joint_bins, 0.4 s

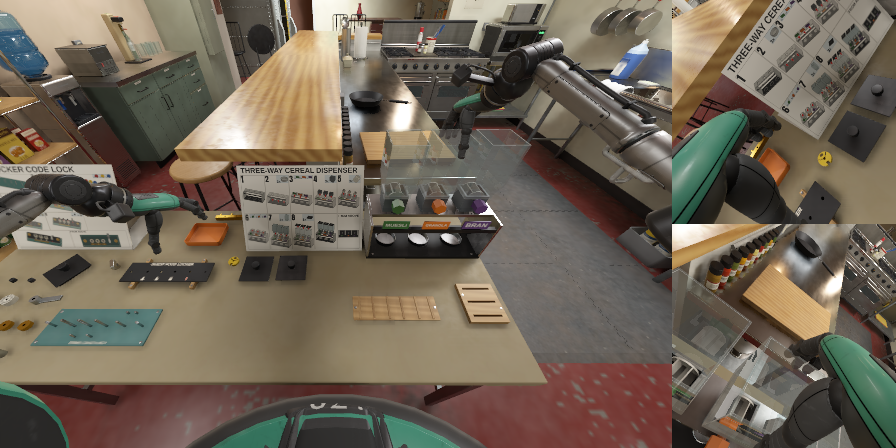R joints 80 45 -62 69 64 -71 19, 650 -306 1185, 1 2 -100, 100 3 1, 96, tips 14 -11 123, 21 106 124, 4 98 126, -13 99 122, -28 106 101. L joints 10 75 -13 102 83 -54 -14, 466 386 1042, -1 1 -100, -90 44 1, 96, tips 15 17 120, 21 -111 121, 4 -111 123, -12 -112 119, -28 -109 99. Torso joints 396. Base. Head 0 45. Camera 87 0 1457, 70 0 -72, 0 -100 0

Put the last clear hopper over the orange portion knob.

128 128 128 128 128 128 128 255 128 111 124 129 140 124 128 134 128 128 132 128 128 130 127 128 128 128 128 128 128 128 255 128 128 128 128 128 128 128 128 128 128 128 128 128 128 128 128 128 128 128 128 128
